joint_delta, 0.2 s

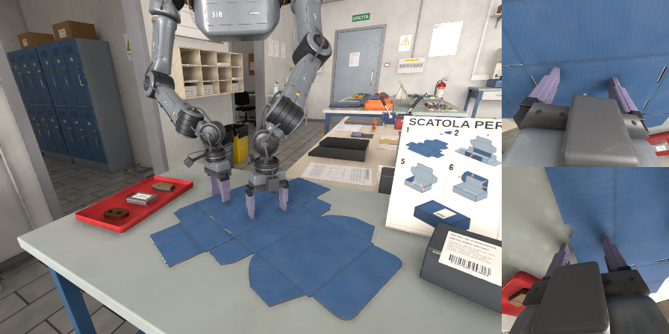R joints 10 14 -42 75 -40 -64 -46, 363 -84 15, 5 4 -100, 81 58 6, 63. L joints 42 2 -68 34 -52 -38 120, 474 65 15, 0 0 -100, 35 -94 0, 93. Torso joints 645. Base. Camera 1090 14 377, -94 1 -35, 3 100 -4

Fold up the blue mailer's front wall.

R506499494496510507497499 L500478495455515503485501 T498 B500500500
